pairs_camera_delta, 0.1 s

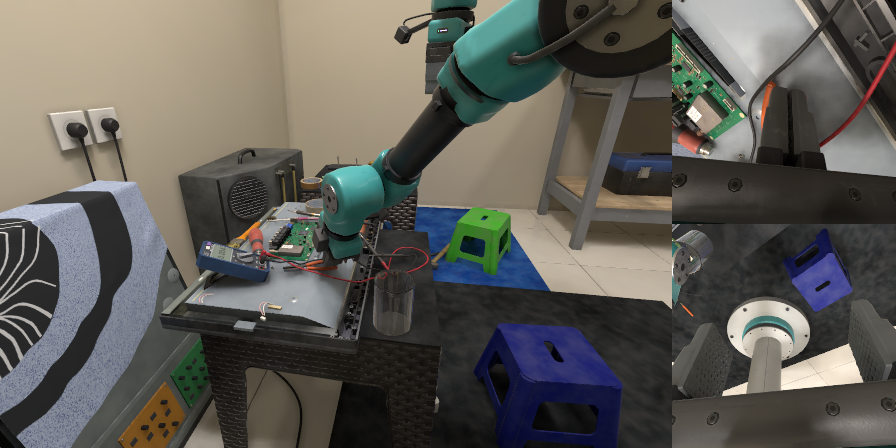R 206 -259 617, 2 92 40, 55 -35 76, 94. L -7 71 680, -16 64 75, 36 75 -56, 1. Camera 413, -2 -92 -40

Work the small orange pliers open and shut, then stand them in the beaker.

R: position x=+0 y=+0 z=+0 | L: position x=+0 y=-1 z=+0 rotation rx=+0.0 ry=+0.0 rz=-0.1 grip=+4
